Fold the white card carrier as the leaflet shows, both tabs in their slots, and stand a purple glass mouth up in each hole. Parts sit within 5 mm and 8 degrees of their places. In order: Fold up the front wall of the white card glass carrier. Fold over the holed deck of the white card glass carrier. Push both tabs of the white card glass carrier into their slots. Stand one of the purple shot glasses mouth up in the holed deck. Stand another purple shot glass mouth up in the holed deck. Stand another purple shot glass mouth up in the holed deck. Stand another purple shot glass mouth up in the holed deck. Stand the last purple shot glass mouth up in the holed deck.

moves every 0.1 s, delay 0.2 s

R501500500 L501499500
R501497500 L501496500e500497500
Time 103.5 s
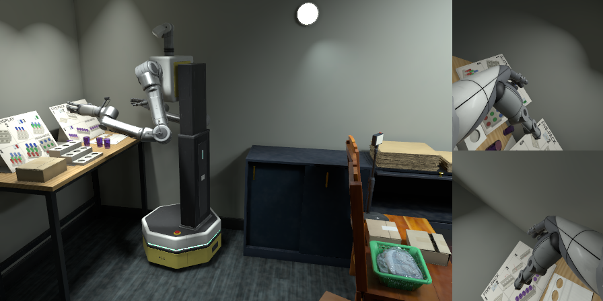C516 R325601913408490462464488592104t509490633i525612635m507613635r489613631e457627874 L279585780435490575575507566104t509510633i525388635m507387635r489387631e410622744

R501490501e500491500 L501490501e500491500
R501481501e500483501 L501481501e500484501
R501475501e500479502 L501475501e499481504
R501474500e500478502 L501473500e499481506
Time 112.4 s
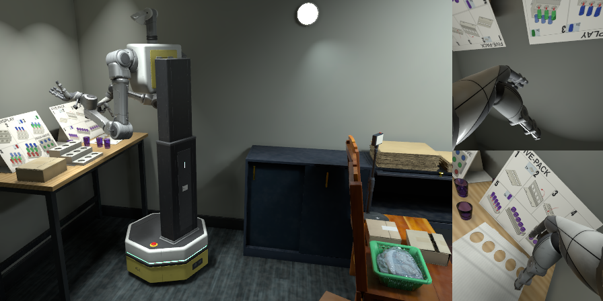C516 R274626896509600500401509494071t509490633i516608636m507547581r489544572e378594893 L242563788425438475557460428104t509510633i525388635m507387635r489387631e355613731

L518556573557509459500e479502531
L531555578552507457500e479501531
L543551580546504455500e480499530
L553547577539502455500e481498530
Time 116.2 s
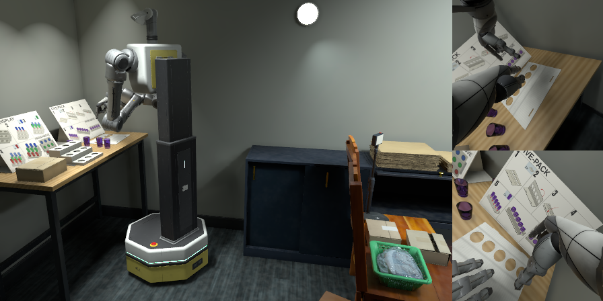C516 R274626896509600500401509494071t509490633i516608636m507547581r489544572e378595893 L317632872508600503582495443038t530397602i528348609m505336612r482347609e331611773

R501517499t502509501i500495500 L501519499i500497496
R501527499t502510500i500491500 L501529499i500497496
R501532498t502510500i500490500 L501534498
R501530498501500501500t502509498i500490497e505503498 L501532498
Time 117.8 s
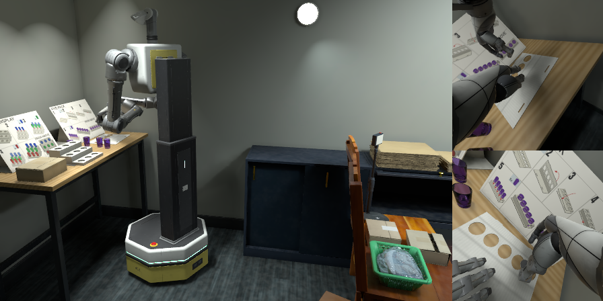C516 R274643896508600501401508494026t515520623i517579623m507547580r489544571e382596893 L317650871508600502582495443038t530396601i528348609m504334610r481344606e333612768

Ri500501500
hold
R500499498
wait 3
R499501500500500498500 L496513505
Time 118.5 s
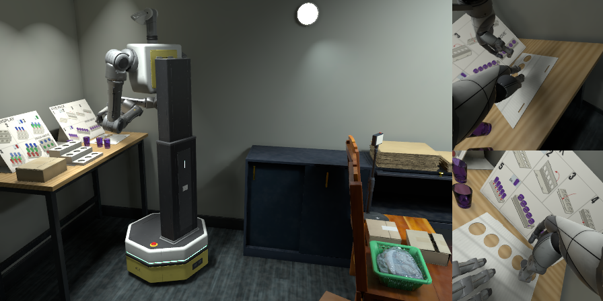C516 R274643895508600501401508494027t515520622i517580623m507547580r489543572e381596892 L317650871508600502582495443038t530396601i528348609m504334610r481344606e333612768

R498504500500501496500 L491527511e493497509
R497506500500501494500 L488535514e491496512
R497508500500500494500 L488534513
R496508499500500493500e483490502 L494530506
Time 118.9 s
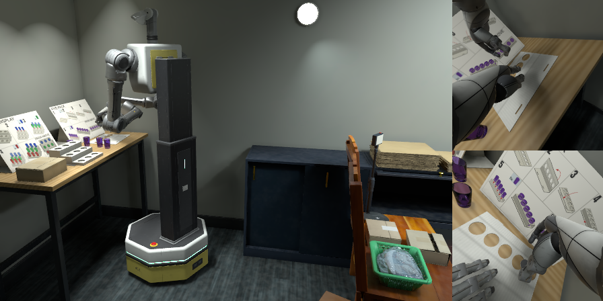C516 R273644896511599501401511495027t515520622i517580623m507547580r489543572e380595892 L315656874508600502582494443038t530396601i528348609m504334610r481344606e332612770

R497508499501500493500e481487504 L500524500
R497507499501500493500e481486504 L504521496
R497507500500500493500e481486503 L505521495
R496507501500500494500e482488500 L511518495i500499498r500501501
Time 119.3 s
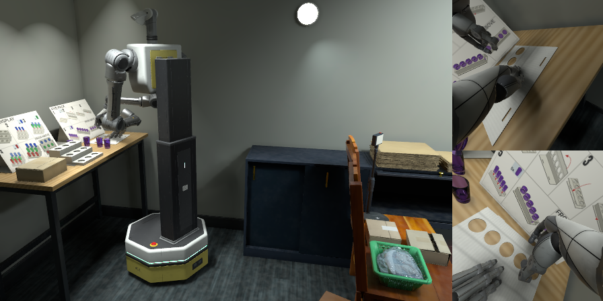C516 R272648896521598501402521495027t515520622i517580623m507547580r489543572e373592893 L312668877508600502582495443040t530396601i528348608m505332607r481343605e331611773

R496507502500500495500e484490498 L518514495t500499499i501500499m500505506
R497506501500500495500e486493496 L523511495t500502503r500504505
R499503500500500496500e488494496 L523509495i501504503m500507510
R500501500 L516508495i502504503m501510513r500506507
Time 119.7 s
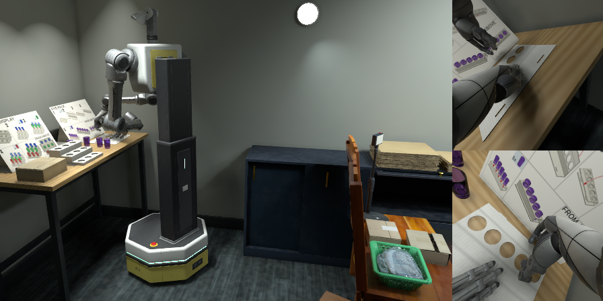C516 R271651896530595502405530495027t515520622i517580623m507547580r489543572e366587893 L315672876503600506582501443042t531393598i528343602m505327600r481338598e334612771

L509509496t499504505i502504503r500506508
Li502505503m501510513r500507509
Lt499504505i502504502m500511514r500508509
Li502502500m500512515r500510511
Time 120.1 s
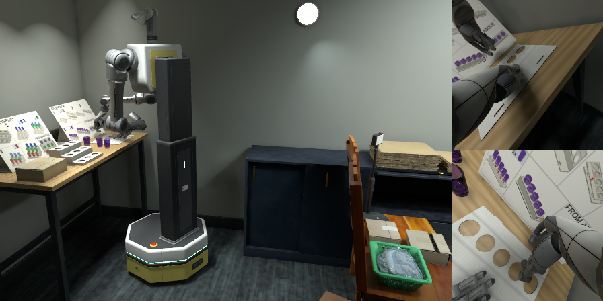C516 R271652896534594502406534495027t515520622i517580623m507547580r489543572e364585892 L321671876503600507582501443041t531393598i528343603m505328601r481339599e337612770

Lt499505506i502503501m500513516
Li501501500m501515517
Lm501516518r500510511
Lt499505506i500500501m501517519r500510512
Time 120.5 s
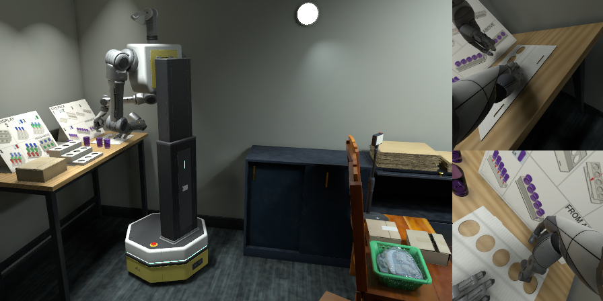C516 R271652896534594502406534495027t515520622i517580623m507547580r489543572e364585892 L321671876503600507582501443040t531393598i530345602m504328602r481340600e337612770

Lt498506506i499501503m501518519r500510512
Lt498506507m501519520r501512513
Lt498507508i499500502m501520521r501513514
Lt499505506i499501503m501521521r501514514
Lt498506507i499501502m501522521r501514514
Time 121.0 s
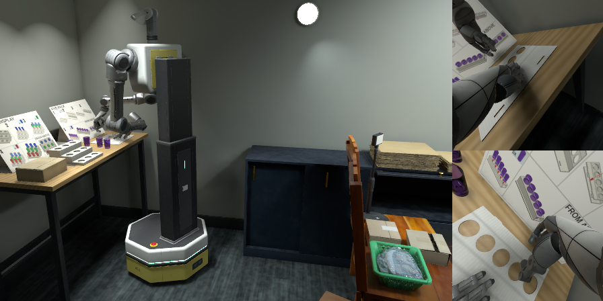C516 R271652896534594502406534495027t515520622i517580623m507547580r489543572e364585892 L321671876502600507582502443041t531394599i530345604m504329604r480341602e337612771

R499506502500502498500 Li499500501m501523522r502514514
R496518504500504494500 Lm502523521r502514514
R495525504500505494500 Lm502523521
R497524502501503497500 Lm502524521
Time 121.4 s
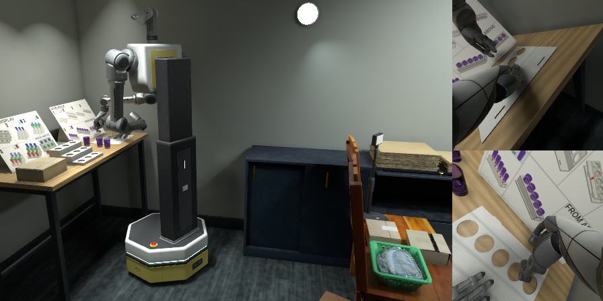C516 R270653897534594501406535496027t515520622i517580623m507547580r489543572e363585891 L321671877502600507582503443041t530396601i529345605m504331606r480343604e337612771

R500517500501501499500 Li500500499m503523521r503513513
R502508499 Lm503523521
R504502500 Li500500499m503524521
R508501499i500502501 Lm503524522
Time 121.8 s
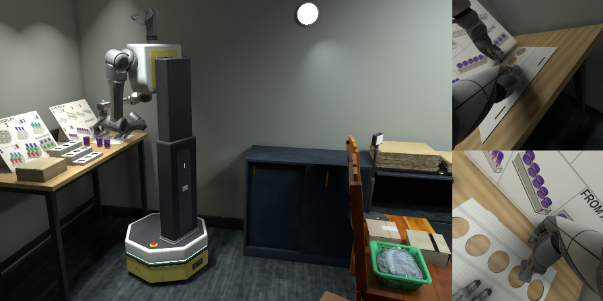C516 R269663898541591500409541500026t515521622i517580623m507547580r489543572e354581885 L321671877501600507582503443041t530396602i528345606m504332607r480344605e337612771

R511501498 Li501498497m503525522
R512501498 Lt499504504m503525522
R510502499 Li501498496m503526523r503512511
R507502499i500500501 Li501497495
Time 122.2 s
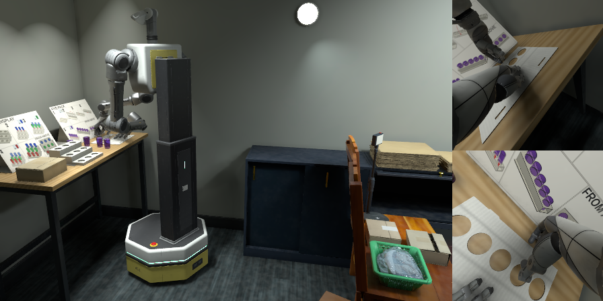C516 R271663897540592500408540501026t515521622i517580623m507547580r489543572e357583886 L321671877501600507582503443040t530396602i528347607m504333608r480344606e337612771

Li500497495m502526522
Li500499498m502526522r502511510
Ri500498501 Lm502527522
Li500499499m501527522r502510509
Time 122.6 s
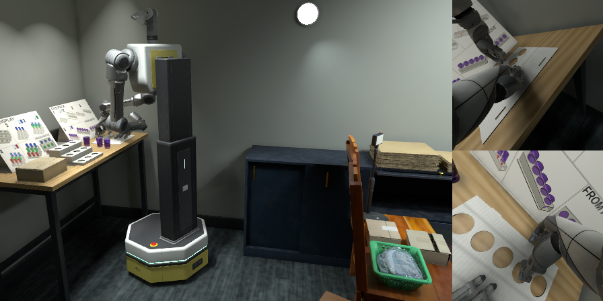C516 R273663897539592500408539501027t515521622i516582623m507547580r489543572e360585887 L321670876500600508582504443041t530397603i529347607m505334609r481345607e337612771

Ri500498501 Li500498497r502509509
R505501500i500497501 Li500497496
R506499500500500498500 Lt500502502r502509508
R507497500500500497500 Lt500501502m501527522r502508508
R506496499500500497500i501495500 Lt500500501r501508507
R505495499499500496500i501493499
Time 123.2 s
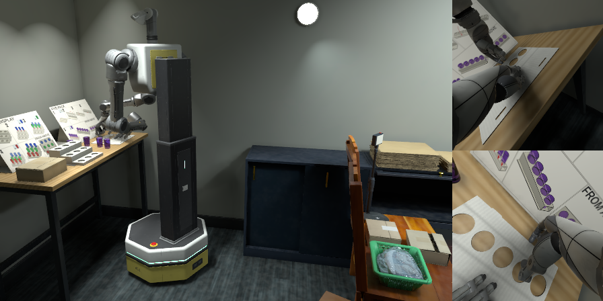C516 R273662897540592500408540501028t515521622i516584625m507547580r489543572e360585888 L321670876500600508582504443041t530398603i529348608m505334610r482345607e337612770

R505493499499500496500i501491498 Lt500499498i500500499r501507507
R504492499500500495500i502489497 Lt500501500r501508508
R504492499500500494500i502488497 Lt500499499i500498498r501507507
R504491499500499493500i502487497 Li500497496m499526521r500506506
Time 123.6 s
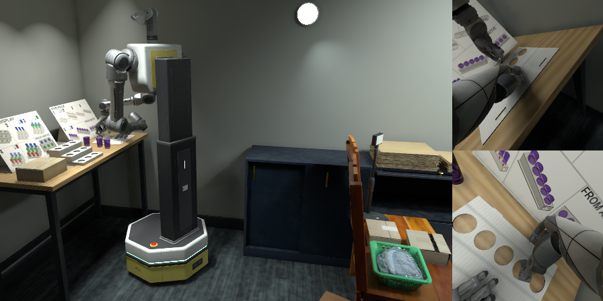C516 R274660897544590500410544501029t515521622i515587625m507547580r489543572e360584888 L321670876500600508582504443040t530397603i529348608m506334610r482346607e338612770

R505491499499499493500i502486497 Lt500498498i500497496
R504488500499500494500i500498499 Li500497496r499505505
R503487500500500495500i499505501 Lr499504505
R505486499500500496500i499506501 Lm498526521r499504504
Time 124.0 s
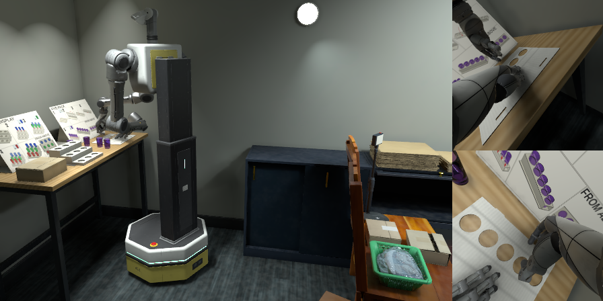C516 R276656896551586500414551500023t515521622i517574622m507547580r489543572e357581888 L322670876500600508582505443038t530396601i528348608m506335610r482346608e338613770

R508484499500500496500i499504501 Lr499503504
R511484499 Lm498525521r499504504
R513484498 Li501496495
R511488498 Lr499503502
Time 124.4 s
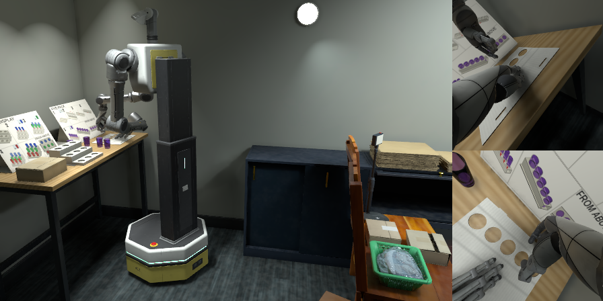C516 R278650896556583500417556500026t515521622i517580623m507547580r489543572e357581890 L322670876500600508582505443038t530395601i528347608m506335610r481345608e338612770

R506494499 Lr500503503
Lr500503502
Li500498497r500502503
L499513496r499502502
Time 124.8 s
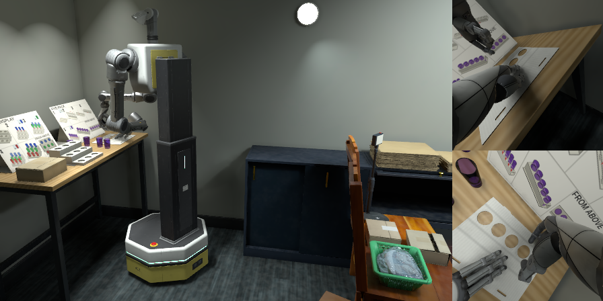C516 R283645896556583500417556500026t515521622i517580623m507547580r489543572e361583892 L322671876500600508582505443040t530395601i529345605m505334610r481345607e338612770

hold
Li500498497m498526522
R499501500 Li500498498
Lm498527522r500502502
Li500498497
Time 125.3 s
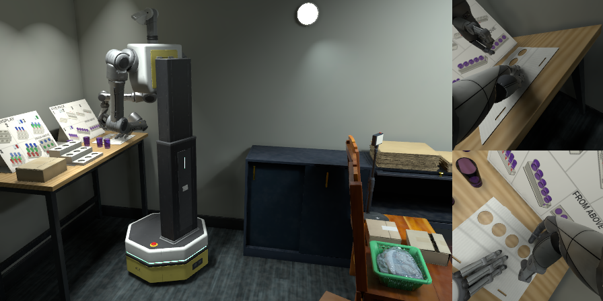C516 R283645896557582500418557500026t515521622i517580623m507547580r489543572e361583892 L322671876500600508582504443039t530395601i529346606m505334610r481345606e338612770

Li500499498
Li500501500
R498501501500500501500 Li500501501
R488509503500500506500
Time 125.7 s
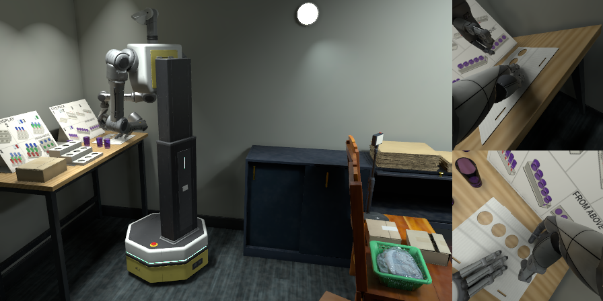C516 R282645895557582500418557500026t515521622i517580623m507547580r489543572e361583892 L322671876500600508582504442040t530395601i529344603m505334610r481345606e338612770

R478518505500500511500 Lr500501502
R474521505500501513500
R477520505501501512500 Lm498527522r500500501
R488521503501500508500
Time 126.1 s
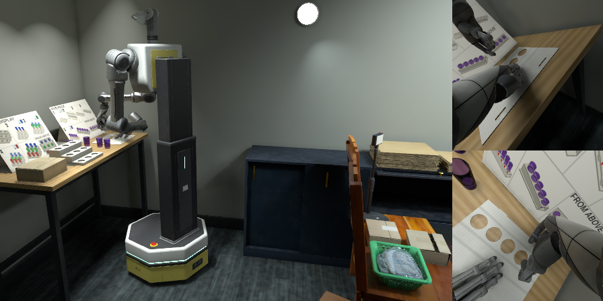C516 R277649897550586500414550500026t515521622i517580623m507547580r489543572e359582891 L322671876500600508582504442040t530395601i529345604m505334610r481345606e338612770

R500523500 Lr500502502
R504522499 Lr500504504
R503518500 Lr500504503
R501511500 Lr500501500
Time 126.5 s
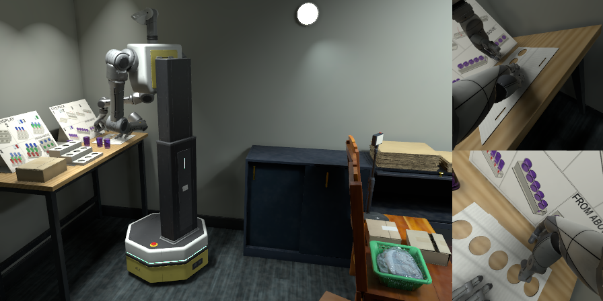C516 R271659898541591500409541501026t515521622i517580623m507547580r489543572e358583887 L322671876500600508582505442040t530395601i529345604m505334610r481344606e338612770

Lr499500499
R505502499i500502501 Lm497527522r499500500
R509502498
R512502498i500503501 Lr500500501
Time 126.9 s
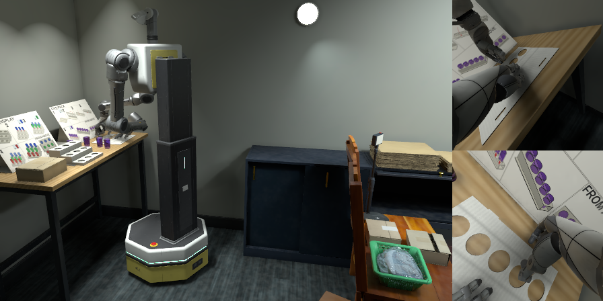C516 R272663898540592500408540501026t515521622i517579623m507547580r489543572e357583886 L322671876500600508582504442040t530395601i529345604m505334610r481344605e338612770

R511502498 Lr500501501
R509503499 Lr500501501
Ri500497501
hold
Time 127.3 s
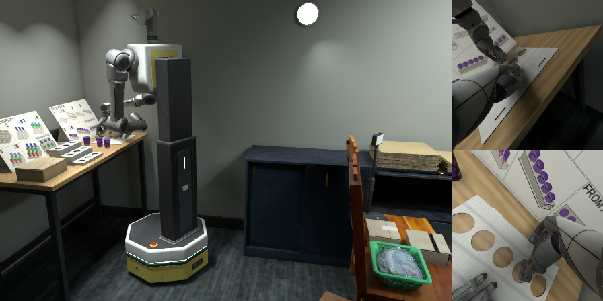C516 R275663897539592500408539501028t515521622i516584623m507547580r489543572e362587888 L322671876500600508582504442040t530395601i529345604m505334610r481344605e338612770

Ri501494501
hold
Ri501493501
Ri501492501
Ri501491501 Lr501500500
hold
Ri501490500
Lm497528522
Ri502489499
Lr500500501
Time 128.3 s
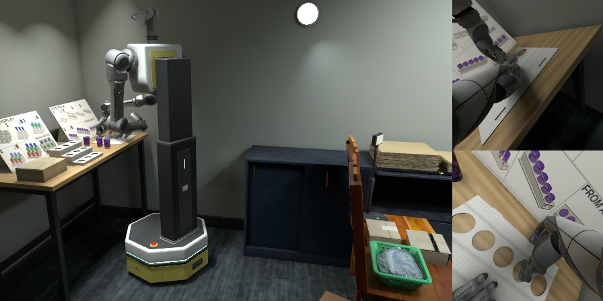C516 R275662897539592500408539501028t515521622i516584624m507547580r489543572e363587888 L322671876500600508582504442040t530395601i529345604m505334609r481344605e338612770

R506503499i502488499
R506500499500500497500i502488498
R506498499499500496500i502487498 Lr499500500
R506497500499500496500i502486497 Lr500500499
R505496500500500496500i502484497
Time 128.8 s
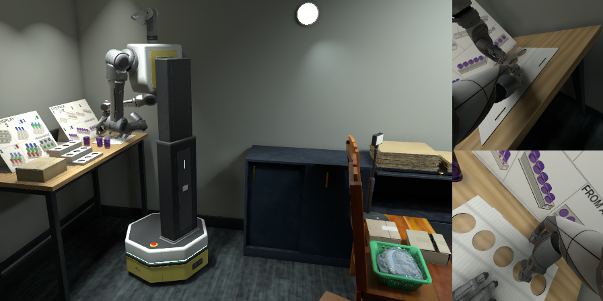C516 R275662897540592500408540501029t515521622i516585625m507547580r489543572e363587888 L322671876500600508582505442040t530395601i529345604m505334610r481343605e338613770

R505496499500500496500i503484496 Lr500499499
R505496499500500496500i503483495 Lr500500501
R506496499499500495500i503482495 Lm497527522r500501501
R506495499499500494500i503482495 Lm497526522r500500499
